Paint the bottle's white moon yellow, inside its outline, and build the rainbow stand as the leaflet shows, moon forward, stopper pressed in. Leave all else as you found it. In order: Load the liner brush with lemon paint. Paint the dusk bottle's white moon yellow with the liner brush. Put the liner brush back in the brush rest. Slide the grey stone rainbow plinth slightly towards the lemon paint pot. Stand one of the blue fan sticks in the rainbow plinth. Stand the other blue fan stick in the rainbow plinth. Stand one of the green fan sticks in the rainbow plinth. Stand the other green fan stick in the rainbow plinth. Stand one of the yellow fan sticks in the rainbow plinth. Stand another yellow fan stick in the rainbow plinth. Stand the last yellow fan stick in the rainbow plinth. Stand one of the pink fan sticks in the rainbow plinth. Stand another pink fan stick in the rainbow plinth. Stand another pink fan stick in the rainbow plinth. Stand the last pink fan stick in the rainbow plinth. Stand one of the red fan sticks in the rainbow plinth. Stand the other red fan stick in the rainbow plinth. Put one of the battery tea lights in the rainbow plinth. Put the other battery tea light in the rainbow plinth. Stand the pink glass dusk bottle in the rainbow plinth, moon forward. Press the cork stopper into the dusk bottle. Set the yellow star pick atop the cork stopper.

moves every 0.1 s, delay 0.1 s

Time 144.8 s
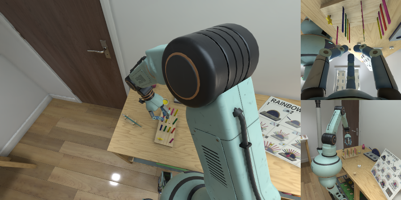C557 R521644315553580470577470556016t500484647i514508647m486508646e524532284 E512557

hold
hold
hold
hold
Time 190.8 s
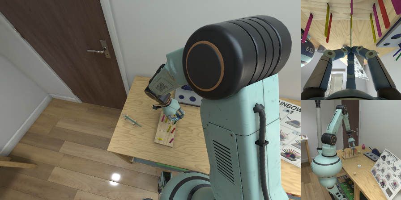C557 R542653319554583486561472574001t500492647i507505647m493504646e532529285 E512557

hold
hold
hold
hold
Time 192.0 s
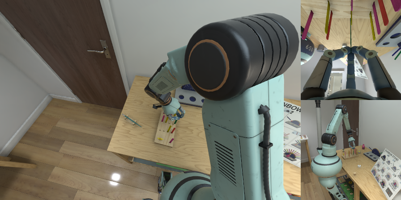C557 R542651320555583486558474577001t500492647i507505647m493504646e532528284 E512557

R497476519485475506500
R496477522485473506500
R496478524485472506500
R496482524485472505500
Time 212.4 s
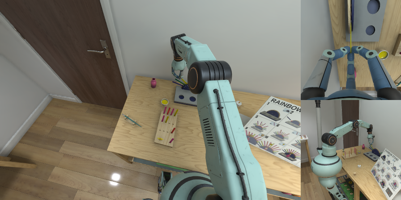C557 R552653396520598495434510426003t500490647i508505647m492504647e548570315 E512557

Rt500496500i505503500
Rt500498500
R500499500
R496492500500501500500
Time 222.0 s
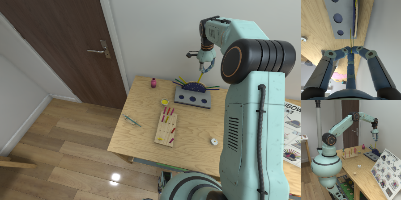C557 R584628385525597494566487574001t500493647i507505647m493504647e562547304 E512557

hold
hold
hold
hold
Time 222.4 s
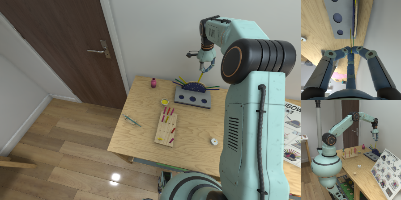C557 R584628385526597494566487574001t500493647i507505647m493504647e562547304 E512557

hold
R501506504501500501500
R502512508502500501500
R502513508501500501500
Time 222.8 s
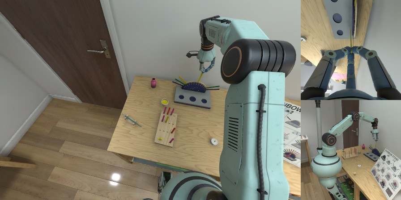C557 R584629386525597495566487574001t500493647i507505647m493504647e562548305 E512557

R501509505
R501506504
R500504503
R500502503
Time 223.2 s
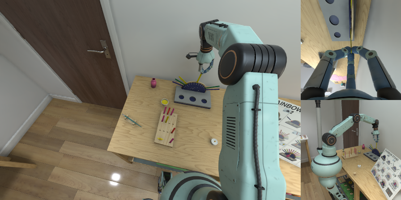C557 R585633388524597496566487574001t500493647i507505647m493504647e563551307 E512557

R500501503
R501502502
R500503500
R500504500
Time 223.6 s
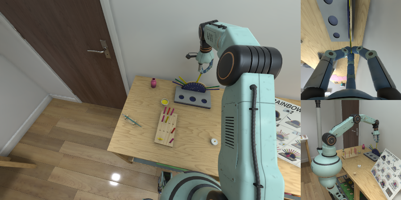C557 R585634389524597496566487574001t500493647i507505647m493504647e563553308 E512557

R500505499
R500507499
R500509498
R499510499
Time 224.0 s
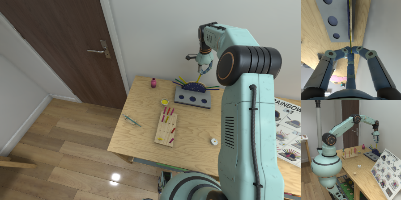C557 R585636389524597496566487574001t500493647i507505647m493504647e563553308 E512557

R499510499
hold
R500502500
hold
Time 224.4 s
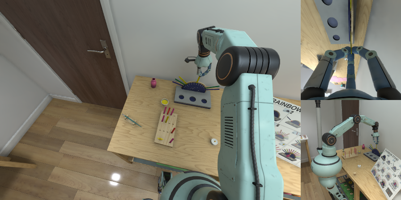C557 R584640389524597496566487574000t500493647i507506647m493504647e563554308 E512557

R500501500
hold
hold
hold
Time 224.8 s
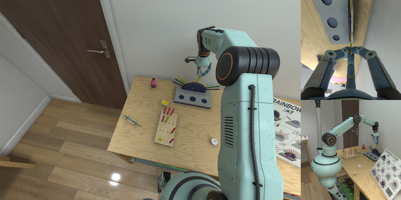C557 R584640389524597496566487574000t500493647i507506647m493504647e563554308 E512557

Rt500502499m502499499
Rt500501500i499499500m501500500
Rt500499500i501500500m499501500
Rt500497500i503501500m497502500
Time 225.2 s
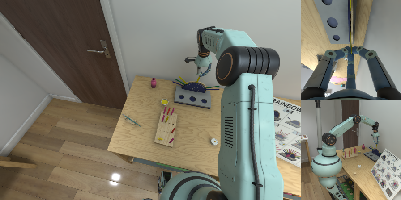C557 R584640389524597496566487574000t500493647i507506647m493504646e563554308 E512557

Rt500495500i504502500m495503500
Rt500492499i507503499m494503500
Ri505502499
hold
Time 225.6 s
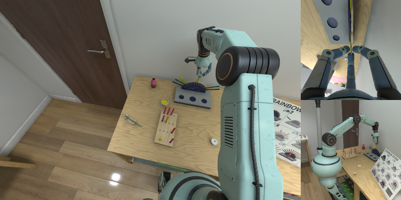C557 R584640389524597496566487574011t500487647i511508647m489507646e563554308 E512557

R500499500t500499500i501500500
R498490499
R494482497
R486484488500502499500
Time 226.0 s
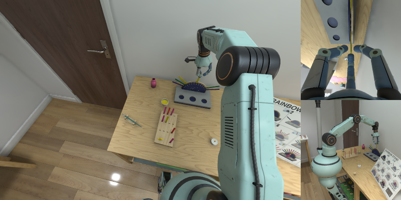C557 R584639389524597496566487574017t500483646i514509647m486508647e563553308 E512557

R477491477499504499500
R467498466498505498500
R460503458498506498500
R457508454498506498500
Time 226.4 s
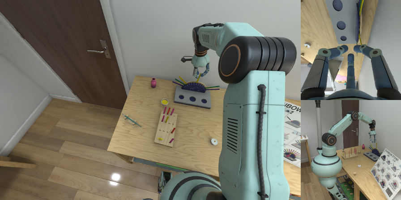C557 R575634379526596494569486571017t500484646i514509647m486508647e558543302 E512557

R457511452498507498500
R459514453498507497500
R459517453498507497500
R460519454498507498500
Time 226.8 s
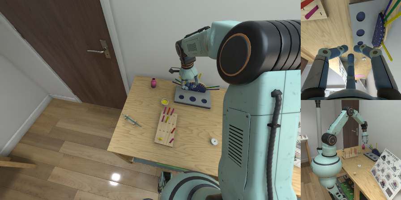C557 R557639359529595489575484564017t500484646i514509647m486508647e549532293 E512557

R461520454497507498500
R462519456497507497500
R464518458498506497500
R472513467499505498500
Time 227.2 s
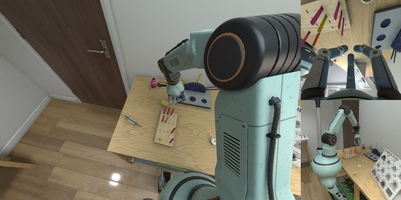C557 R542646341532593484580482558017t500484646i514509647m486508647e540529288 E512557

R480509477499504499500
R490505489
hold
R500500500
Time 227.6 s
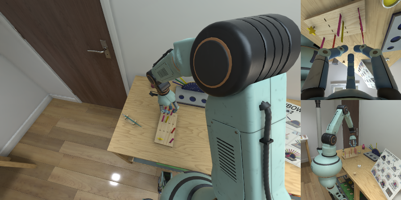C557 R531651328534592481583480553017t500484646i514509647m486508647e535529286 E512557

hold
hold
hold
hold
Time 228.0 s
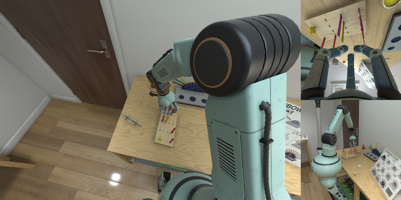C557 R531651328534592481583481553017t500484646i514509647m486508647e535529286 E512557

hold
hold
R500501499500499500500
R498503496500495500500
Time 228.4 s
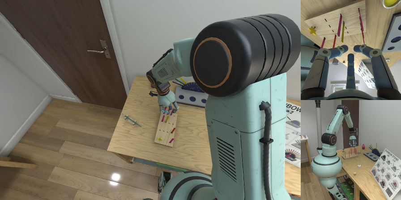C557 R531651328534592481583481553017t500484646i514509647m486508647e535529286 E512557

R497506492500490500500
R496508489500487500500
R495509489500486500500
R496510491500488500500
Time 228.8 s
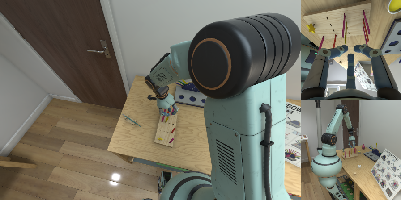C557 R530654325536592485575481563017t500484646i514509647m486508647e533528285 E512557

R497512493500491500500
R498513496
R499512499
R500507500
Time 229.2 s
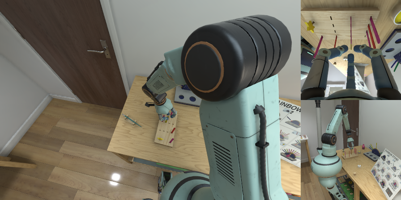C557 R529658322538592490566481572017t500484646i514509647m486508647e531529285 E512557

hold
R500500500
Rt500505500i496497500m504498500
hold
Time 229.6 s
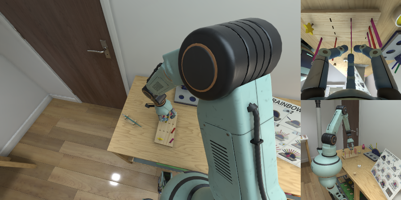C557 R529660322538592490566481572017t500484646i514509647m486508647e530530286 E512557

Rt500505500i496497500m504498500
Rt500505500i495497500m504497500
Rt500505500i495497500m504497500
Rt500505500i495497500m505497500
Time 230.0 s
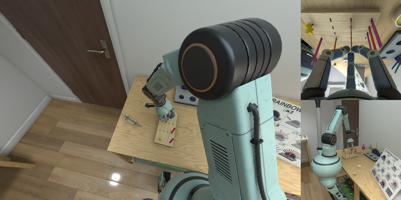C557 R529660322538592490566481572006t500490647i509505647m490506647e530530286 E512557

Rt500499500i499499500m503499500
Rt500502498i496497497m504498497
Rm503498497
Rm502499498
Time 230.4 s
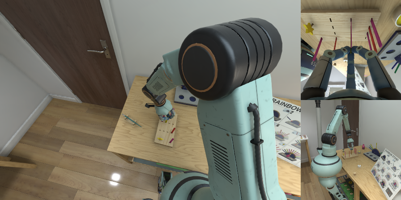C557 R529660322538592490566481572002t500491647i507504648m493504647e530530286 E512557

Ri498498498
hold
Ri498497499
hold
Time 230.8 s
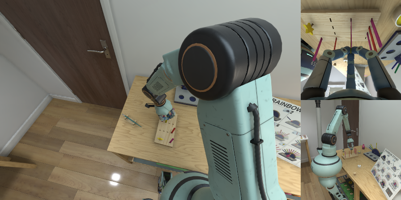C557 R529660322538592490566481572000t500491646i506505646m494504646e530530286 E512557

R500499500
R500492500
R501484500500499500500
R501481500i498496498m500499500
